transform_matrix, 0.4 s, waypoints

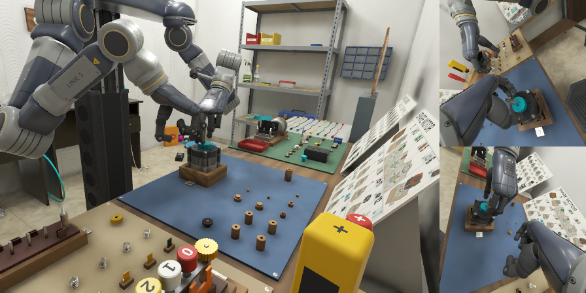R 408 -163 153, 0 0 -100, 58 81 0, 23, tips 16 21 106, 17 74 108, 6 44 74, -10 40 66, -21 39 60. L 370 -11 128, 0 0 -100, -17 99 0, 46, tips 15 -15 124, 24 -76 125, 6 -76 125, -10 -41 66, -22 -39 60. Base. Camera 764 -585 332, -49 82 -32, 85 53 6
right matrix: -0.813 0.582 -0.001 0.408 0.582 0.813 0.004 -0.163 0.003 0.003 -1.000 0.153; gripper: 0.023; thumb: 0.016 0.021 0.106; index: 0.017 0.074 0.108; middle: 0.006 0.044 0.074; ring: -0.010 0.040 0.066; little: -0.021 0.039 0.060
left matrix: -0.986 -0.165 0.000 0.370 -0.165 0.986 0.000 -0.011 0.000 0.000 -1.000 0.128; gripper: 0.046; thumb: 0.015 -0.015 0.124; index: 0.024 -0.076 0.125; middle: 0.006 -0.076 0.125; ring: -0.010 -0.041 0.066; little: -0.022 -0.039 0.060
base: 0.000 0.000 0.000

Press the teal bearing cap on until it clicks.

right matrix: -0.816 0.578 -0.004 0.407 0.578 0.816 0.004 -0.162 0.006 0.001 -1.000 0.154; gripper: 0.024; index: 0.016 0.074 0.107; ring: -0.010 0.040 0.065; little: -0.021 0.039 0.059
left matrix: -0.986 -0.165 0.001 0.370 -0.165 0.986 -0.001 -0.011 -0.001 -0.001 -1.000 0.130; gripper: 0.047; thumb: 0.015 -0.016 0.124; index: 0.024 -0.078 0.125; middle: 0.006 -0.078 0.125; little: -0.021 -0.040 0.060
